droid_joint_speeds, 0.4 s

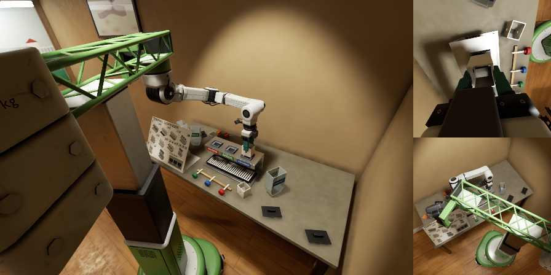R joints 29 69 92 101 -69 -92 -10, 381 -434 236, 0 0 -100, -87 50 0, 50. Torso joints 596. Base. Camera -498 -367 890, 82 16 -55, 14 -99 -8

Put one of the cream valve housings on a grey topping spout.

[-0.01, -0.03, 0.04, -0.02, 0.02, 0.05, 0.02, 0.57, -0.001, 0.000, 0.000, 0.000]
